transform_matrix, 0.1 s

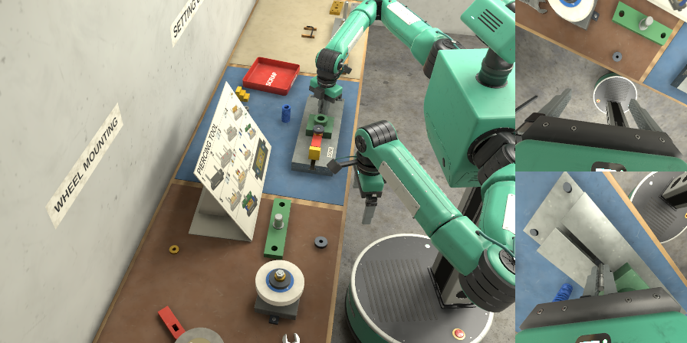R 425 -334 949, 0 0 -100, -67 75 -1, 9. L 427 262 1125, 0 0 -100, 0 -100 0, 110. Base. Camera 726 1078 2056, -3 -71 -71, -100 5 0
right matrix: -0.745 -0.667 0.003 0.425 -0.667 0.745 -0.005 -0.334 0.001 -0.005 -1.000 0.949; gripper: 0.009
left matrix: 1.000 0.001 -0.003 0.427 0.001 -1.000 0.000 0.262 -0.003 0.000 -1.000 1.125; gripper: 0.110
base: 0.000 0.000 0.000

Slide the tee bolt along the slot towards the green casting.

right matrix: -0.745 -0.667 0.002 0.425 -0.667 0.745 -0.005 -0.334 0.002 -0.005 -1.000 0.948; gripper: 0.023
